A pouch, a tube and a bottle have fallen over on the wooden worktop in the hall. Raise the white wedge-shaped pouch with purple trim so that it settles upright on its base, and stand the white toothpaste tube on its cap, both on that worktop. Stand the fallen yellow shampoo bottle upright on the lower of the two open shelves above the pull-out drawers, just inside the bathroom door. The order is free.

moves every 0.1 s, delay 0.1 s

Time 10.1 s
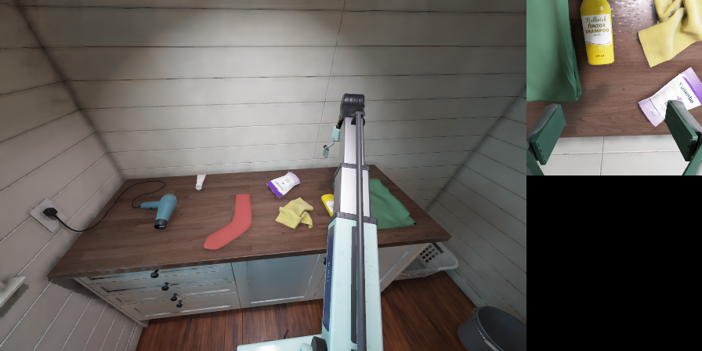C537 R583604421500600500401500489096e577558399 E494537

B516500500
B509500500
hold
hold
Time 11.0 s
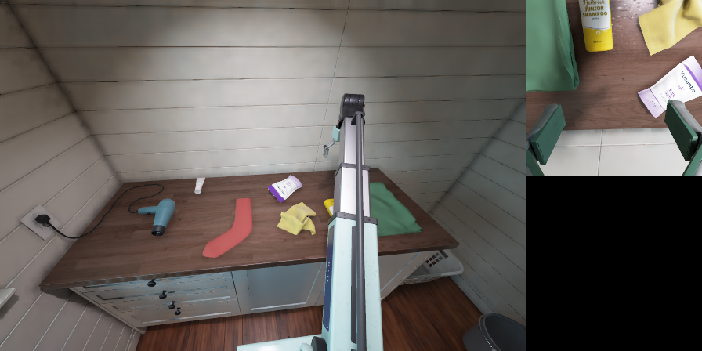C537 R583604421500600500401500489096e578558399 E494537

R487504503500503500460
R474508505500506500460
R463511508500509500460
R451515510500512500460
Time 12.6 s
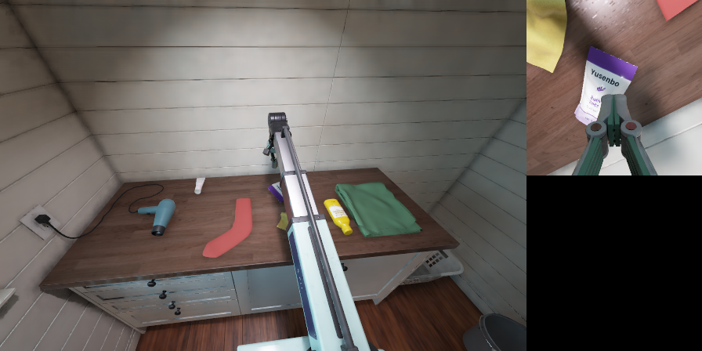C537 R509627435500600500413501549000e513577412 E494537

R436519512501515500500
R437519512500515500500
R437519512500515501500
R437519512500515501500
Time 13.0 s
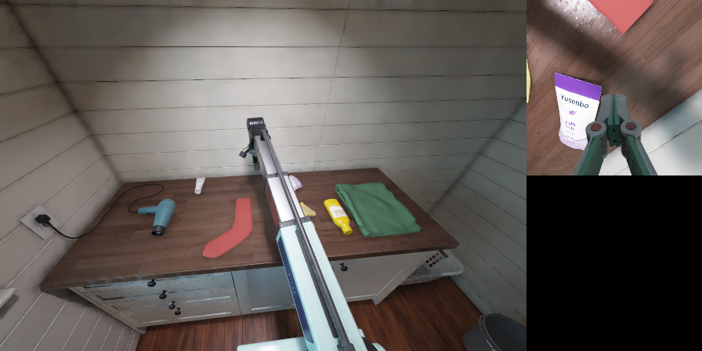C537 R489633439501600500422501563000e498582415 E494537

R437519512500515501500
R436519512500515501500
R436519512500514500500
R436519512501514500500
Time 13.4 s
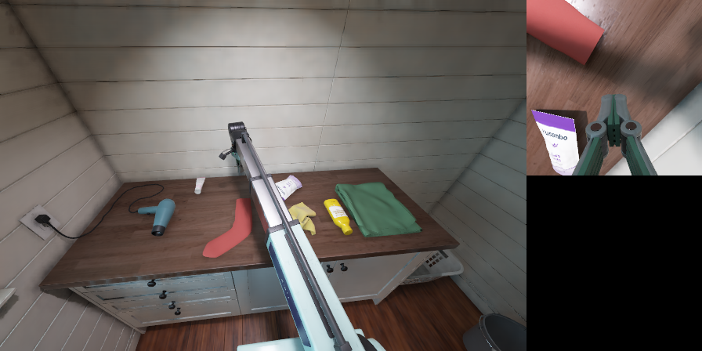C537 R466640443500600500435500576000e478588420 E494537

R437519512501515500500
R437519512500515501500
R437519512500515501500
R436520512500515501500
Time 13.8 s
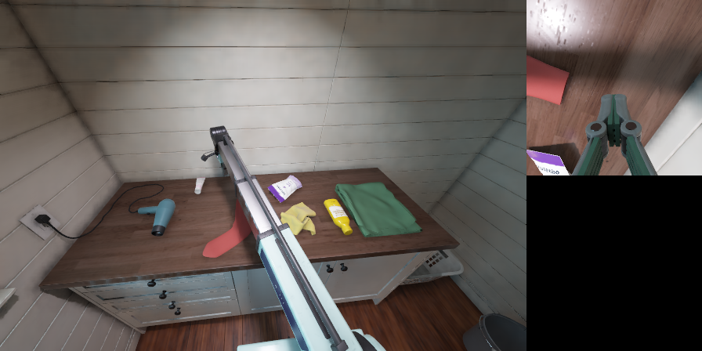C537 R441647448500600500452500588000e452595426 E494537

R436519512500515500500
R437519512500515500500
R438520512500515500500
R443521511500513501500
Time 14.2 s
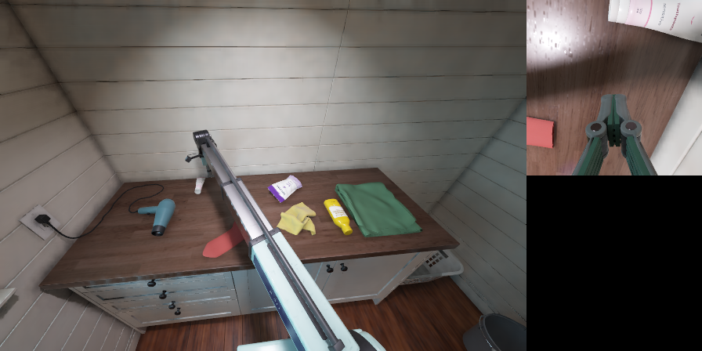C537 R418655452501600500470501595000e431601431 E494537

R449522510501512501500
R462524507501509501500
R474525505500506500500
R487523502
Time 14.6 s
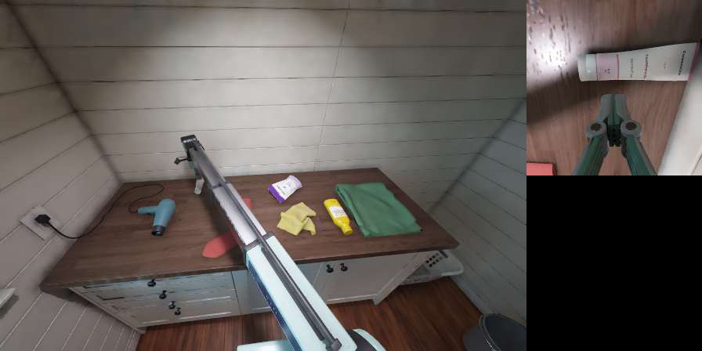C537 R404662455500600500481500598000e419606434 E494537

R495521501
R499516500
R500509500
R500504500
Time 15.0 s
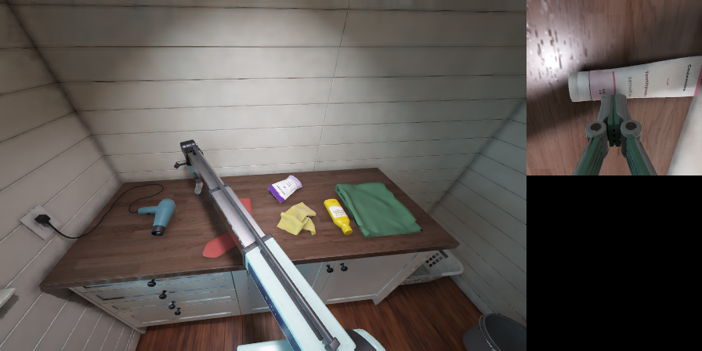C537 R402669455500600500482500598000e416613435 E494537

hold
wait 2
R500502500
R500505500
R500507500
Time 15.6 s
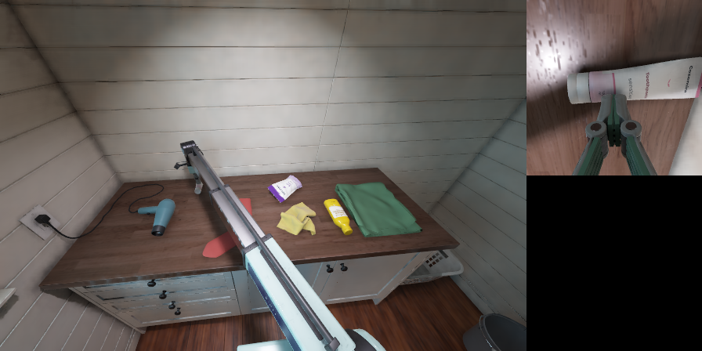C537 R402670455500600500482500598000e416615435 E494537

R500507500
R500507500
R500507500
R500507500
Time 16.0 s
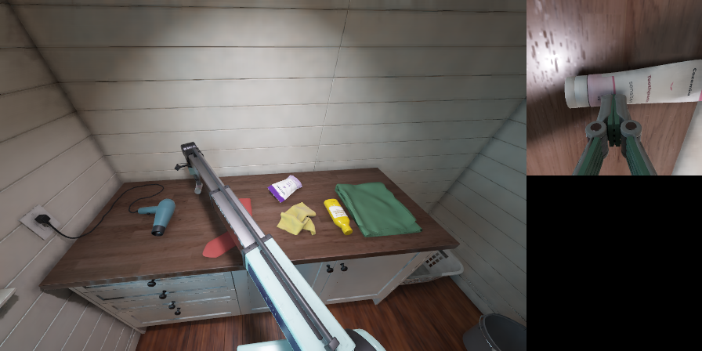C537 R402672455500600500482500598000e416616435 E494537

R500500500
hold
hold
hold
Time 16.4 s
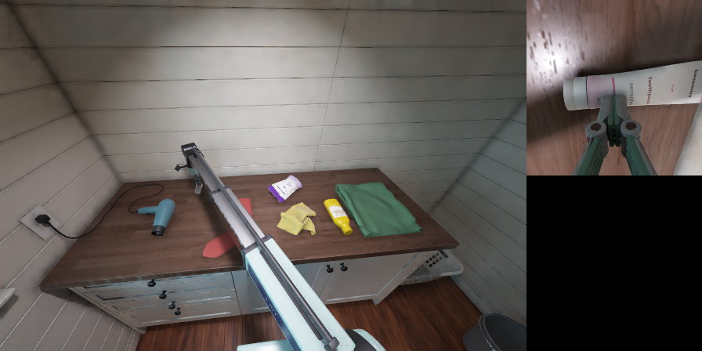C537 R402672455500600500482500598000e416617435 E494537

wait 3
R500501498
R500501496
R501502492
R501502489
R502502485
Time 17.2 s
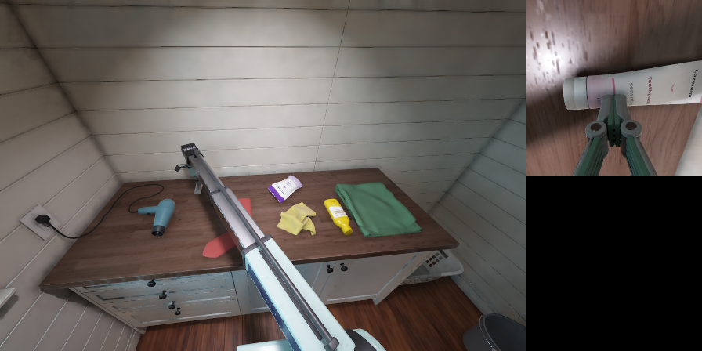C537 R402673454500600500482500598000e416617433 E494537

R502503481
R502503478
R502503478500501500500
R502503480
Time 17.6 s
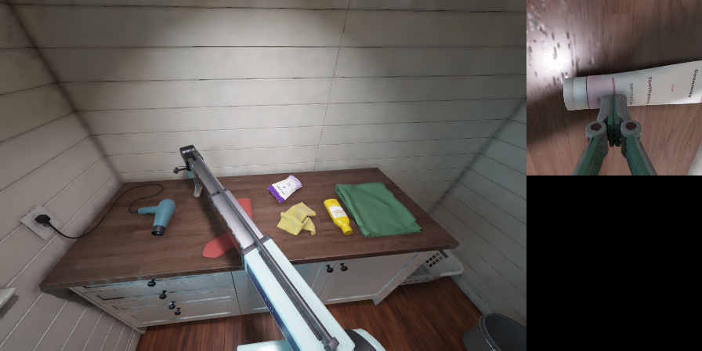C537 R402673448500600500482500598000e417617428 E494537

R502503483
R501503488500500500500
R500503492
R500503496
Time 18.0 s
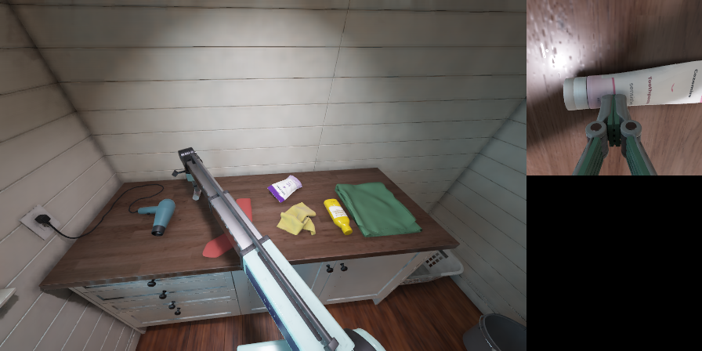C537 R403673442500600500483500599000e418617422 E494537

hold
hold
R500500500
R500496500
R500491500
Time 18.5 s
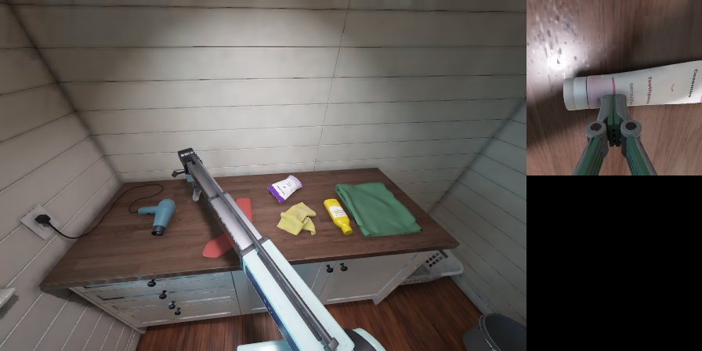C537 R403672441500600500483500599000e418617420 E494537

R500483499
R500479500
R500479500
R500483500
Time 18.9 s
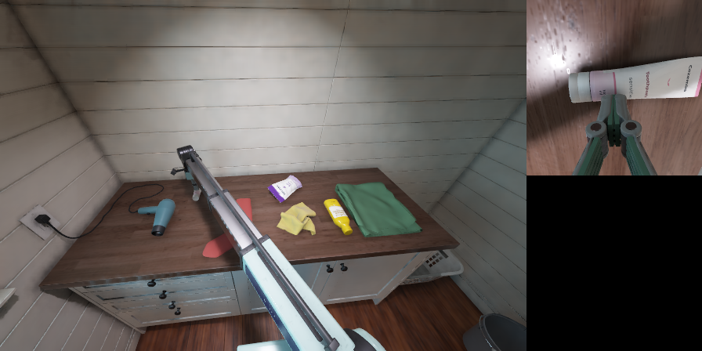C537 R403667441500600500483500599000e418611420 E494537

R500490500
hold
hold
hold
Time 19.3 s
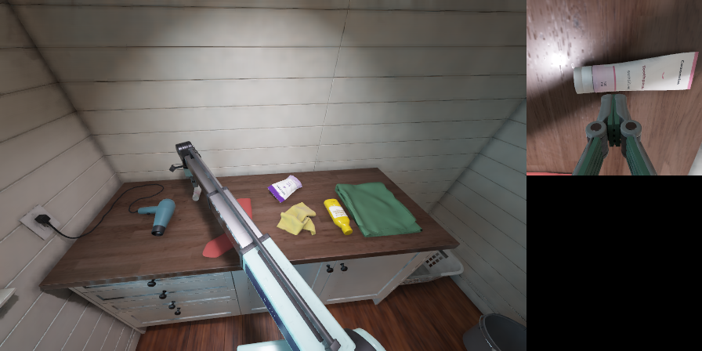C537 R403663441500600500483500599000e418609420 E494537

R500500500500498500500
R500499499500495500540
R501498498500491500540
R501497497500486500540
R502496497499482501540
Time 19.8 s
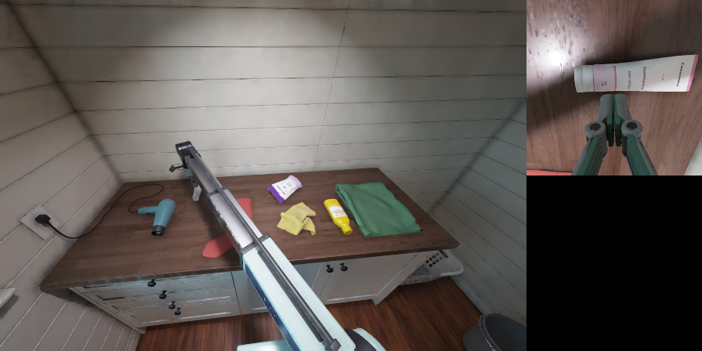C537 R403663440500600500478500598006e418608420 E494537

R502496497499479501540
R503496497499478500540
R503496496500478500538
R503496496500478500500
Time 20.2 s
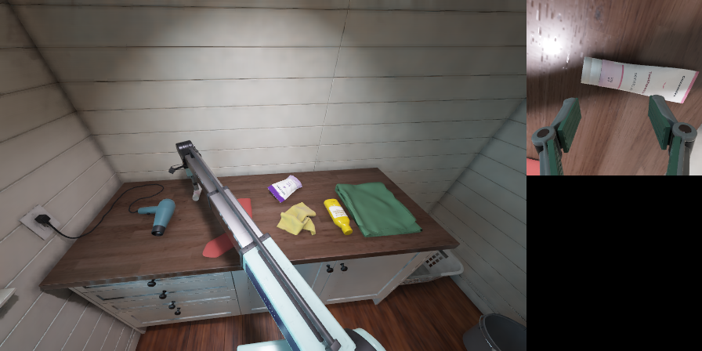C537 R404662439499600499455501589080e419607420 E494537

R503496496499478501500
R503496496499477501500
R503496497499477500500
R503497497499478500500
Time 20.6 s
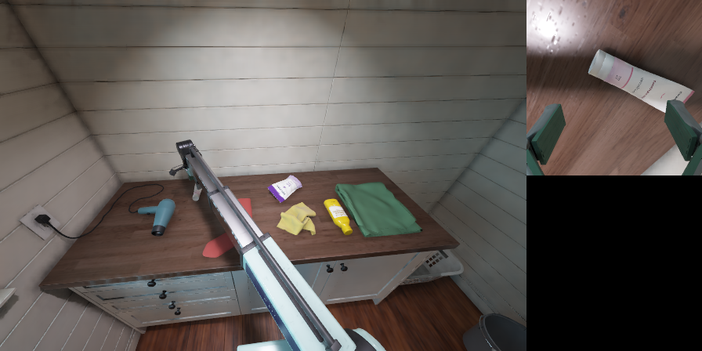C537 R405660438499600498432501574096e420606419 E494537

R502497497499478500500
R502497497500478501500
R502497497500478501500
R503497497500478501500
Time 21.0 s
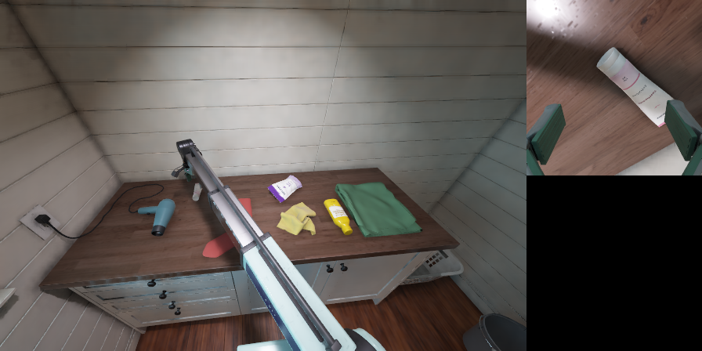C537 R406659437499600497413501549096e421605418 E494537

R502497497499478501500
R502497497499477501500
R502498497499477501500
R502498498499478501500
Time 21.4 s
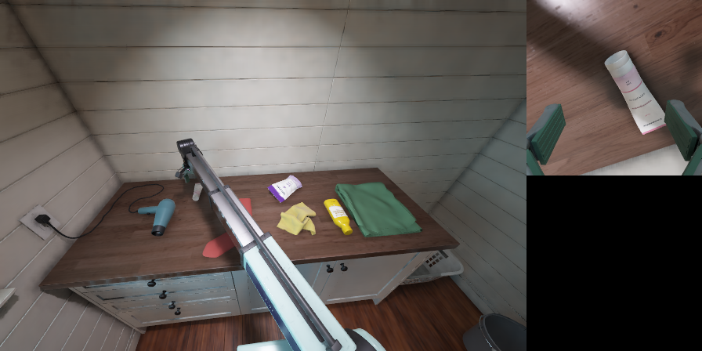C537 R407658436499600496404500526096e422604417 E494537

R502498498499478501500
R502498498499478501500
R502498498500478501500
R502498498500478501500
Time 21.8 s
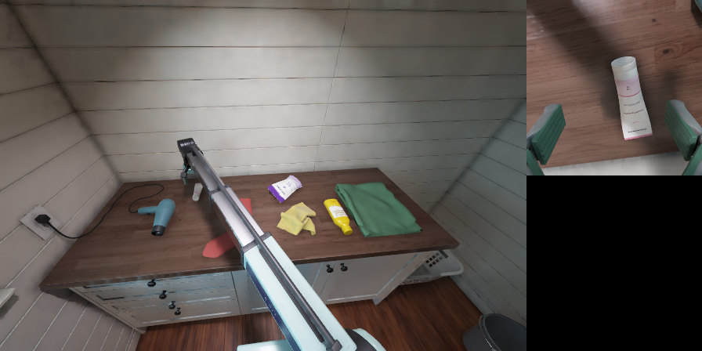C537 R407657435499600495400498495096e423603417 E494537

R501499498500478501500
R501499499499478501500
R501499499499477501500
R501499499499477501500
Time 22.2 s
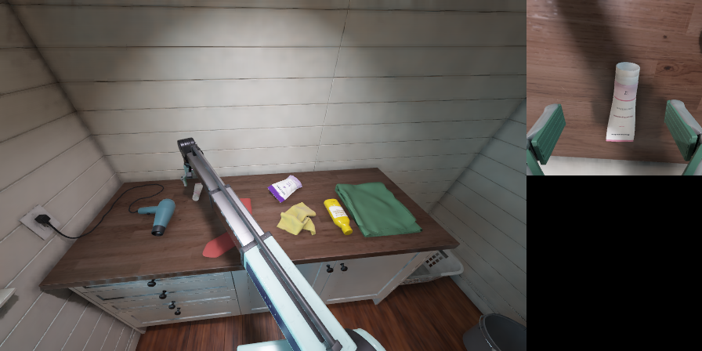C537 R408657434499600494404497471096e423603417 E494537

R501499499499478501500
R500499500499478501500
R500500500499478501500
R500500500499478502500
